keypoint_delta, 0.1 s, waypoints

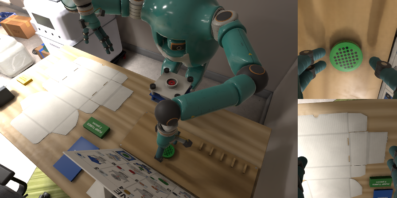R -262 449 709, 0 100 0, 83 0 -56, 126, tips 0 -75 146, 12 74 147, -12 74 147. L 24 636 286, 0 100 0, -55 0 -83, 70, tips 0 44 145, 12 -43 147, -12 -42 147. Base. Camera 1406, -5 77 64, 100 7 0

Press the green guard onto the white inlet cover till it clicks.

R500500500500500501500501501 L501504500495500497502501503t500500500i500500500m500499500 B499500500
